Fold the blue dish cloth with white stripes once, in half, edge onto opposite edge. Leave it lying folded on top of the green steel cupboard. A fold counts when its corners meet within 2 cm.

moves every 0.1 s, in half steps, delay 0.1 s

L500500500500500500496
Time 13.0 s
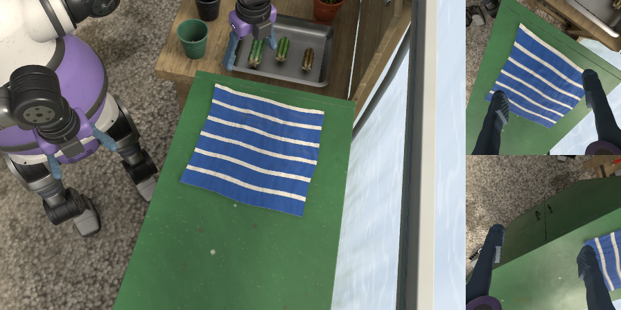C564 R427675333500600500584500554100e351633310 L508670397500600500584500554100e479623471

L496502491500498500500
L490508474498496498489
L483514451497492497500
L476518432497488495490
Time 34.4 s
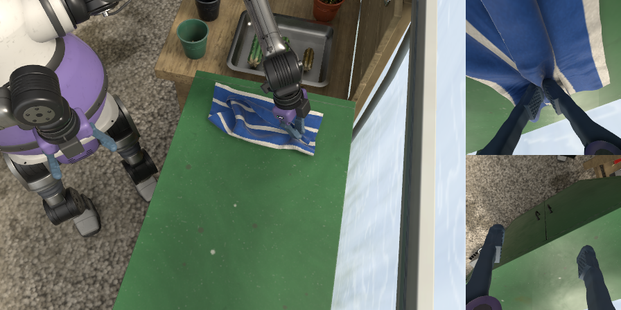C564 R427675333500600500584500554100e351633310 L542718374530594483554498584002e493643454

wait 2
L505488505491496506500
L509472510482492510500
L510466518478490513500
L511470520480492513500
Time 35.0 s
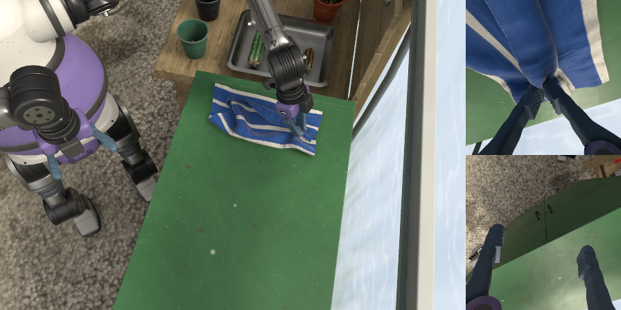C564 R427675333500600500584500554100e351633310 L543714376526593476551508586002e493646460

L507484513487496507500
hold
hold
hold
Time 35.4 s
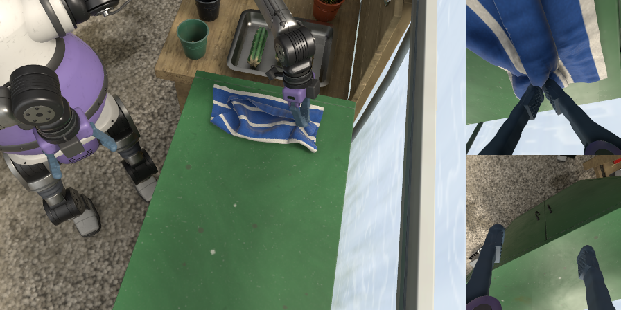C564 R427675333500600500584500554100e351633310 L544711378523592469548517586002e492648464

hold
hold
hold
hold
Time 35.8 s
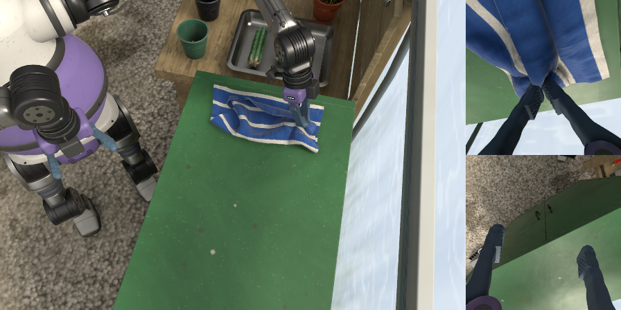C564 R427675333500600500584500554100e351633310 L544711378523592469548517586002e492648464

hold
hold
hold
hold
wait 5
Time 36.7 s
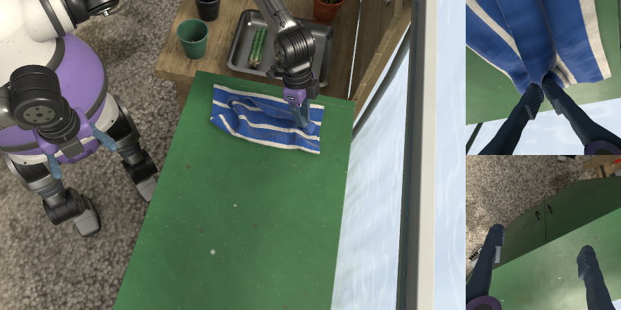C564 R427675333500600500584500554100e351633310 L544711378523592469548517586002e492648464

hold
hold
hold
hold
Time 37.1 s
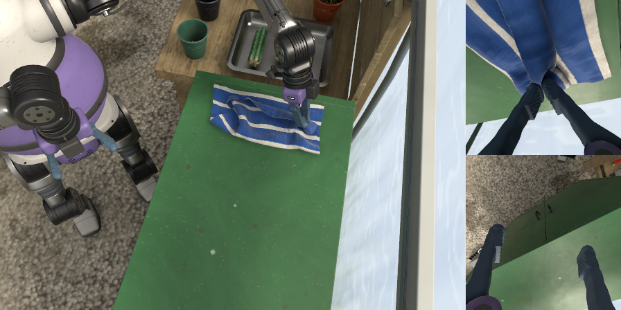C564 R427675333500600500584500554100e351633310 L544711378523592469548517586002e492648464

hold
hold
hold
hold
hold
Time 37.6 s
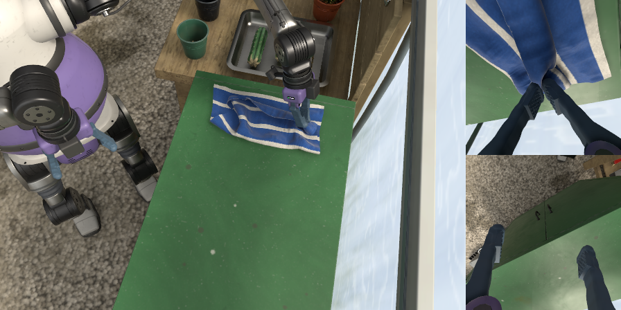C564 R427675333500600500584500554100e351633310 L544711378523592469548517586002e492648464

hold
hold
hold
hold
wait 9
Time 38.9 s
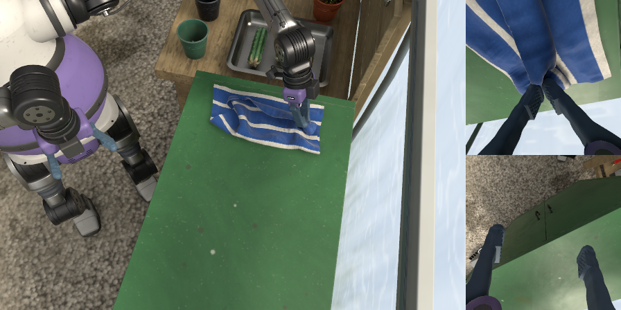C564 R427675333500600500584500554100e351633310 L544711378523592469548517586002e492648464

hold
hold
hold
hold
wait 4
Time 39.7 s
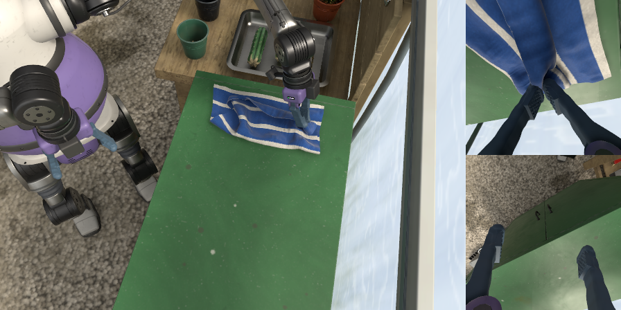C564 R427675333500600500584500554100e351633310 L544711378523592469548517586002e492648464

hold
hold
hold
hold
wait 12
